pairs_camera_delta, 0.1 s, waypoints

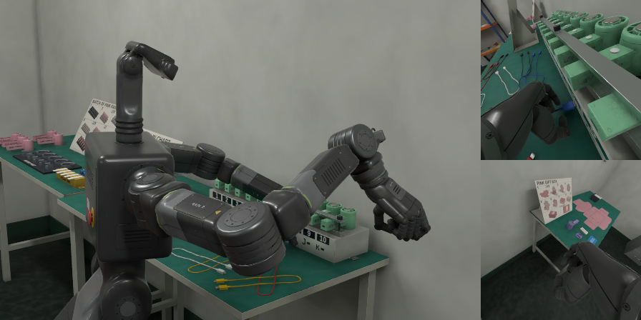R 319 156 1245, 4 86 51, 86 23 -45, 14, tips 17 27 106, 17 67 108, 6 44 75, -10 40 66, -22 39 60. L 153 272 2014, 26 86 44, 62 20 -76, 13, tips 17 -27 106, 17 -67 108, 6 -43 74, -9 -40 65, -21 -39 59. Base. Camera 776, 1 -97 -25

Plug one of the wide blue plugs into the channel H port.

R: position x=+0 y=+0 z=+0 rotation rx=+0.0 ry=+0.0 rz=-0.1 thumb thumb_x=+0 thumb_y=+0 thumb_z=+0 index index_x=+0 index_y=+0 index_z=+0 middle middle_x=+0 middle_y=-1 middle_z=+0 ring ring_x=+0 ring_y=+0 ring_z=+0 little little_x=+0 little_y=+0 little_z=+0 | L: position x=+0 y=-1 z=+2 rotation rx=-0.5 ry=-0.5 rz=-0.2 grip=-1 thumb thumb_x=+0 thumb_y=-1 thumb_z=+0 index index_x=+0 index_y=+0 index_z=+0 middle middle_x=+0 middle_y=+0 middle_z=-1 ring ring_x=+0 ring_y=-1 ring_z=+1 little little_x=+0 little_y=+0 little_z=+0 | base forward=+0 left=-1 turn_left=+0.0
